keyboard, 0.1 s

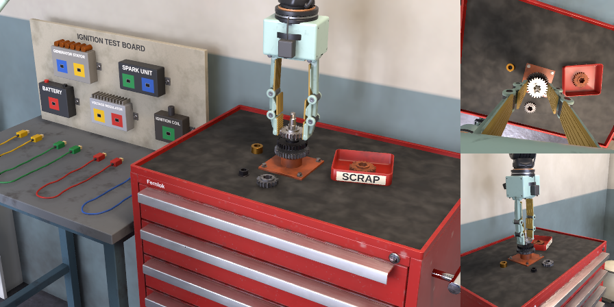R 133 593 1455, 0 100 0, 90 0 -43, 56. Camera 693, 0 41 91, 100 1 0

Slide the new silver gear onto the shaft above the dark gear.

> f2 x10
